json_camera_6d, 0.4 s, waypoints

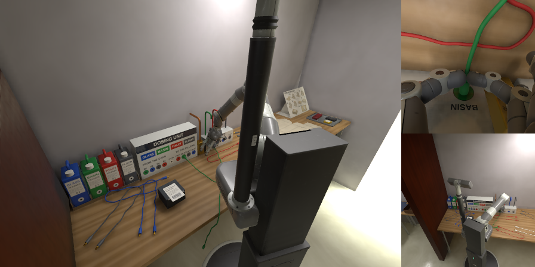R 96 111 1433, -14 84 53, -74 27 -62, 0, tips 0 -15 160, 30 95 177, 0 8 162, -30 95 176. Base. Camera 841, -1 -88 -48
{"arm": {"position": [0.096, 0.111, 1.433], "rotation": [0.658, 0.477, -0.583, -0.740, 0.267, -0.617], "gripper": 0.000, "thumb": [0.000, -0.015, 0.160], "index": [0.030, 0.095, 0.177], "middle": [0.000, 0.008, 0.162], "ring": [-0.030, 0.095, 0.176]}, "base": [0.000, 0.000, 0.000]}

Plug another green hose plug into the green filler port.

{"arm": {"position": [0.097, 0.112, 1.431], "rotation": [0.669, 0.490, -0.559, -0.728, 0.278, -0.627], "gripper": 0.000, "thumb": [0.000, 0.005, 0.146], "index": [0.030, 0.095, 0.177], "middle": [0.000, -0.021, 0.139], "ring": [-0.030, 0.094, 0.176]}, "base": [0.000, 0.000, 0.001]}
